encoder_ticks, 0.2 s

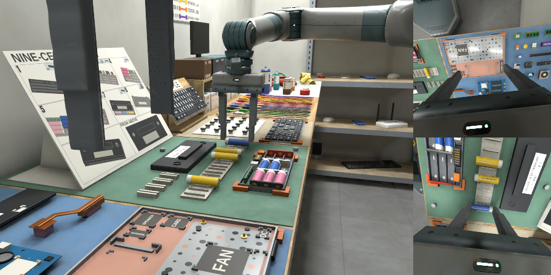R joints 94 33 -98 111 -90 83 -10, 557 -126 34, 1 0 -100, 100 -4 1, 65. L joints -26 123 24 100 118 -80 22, 530 496 214, 0 0 -100, 0 100 0, 128. Torso joints 601. Base. Camera 376 781 277, 27 -93 -26, -96 -28 -1
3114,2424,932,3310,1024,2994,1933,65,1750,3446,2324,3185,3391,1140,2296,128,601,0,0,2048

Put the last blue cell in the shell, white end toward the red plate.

3141,2418,938,3316,1052,3006,1994,55,1752,3446,2324,3184,3393,1138,2295,128,599,0,0,2048
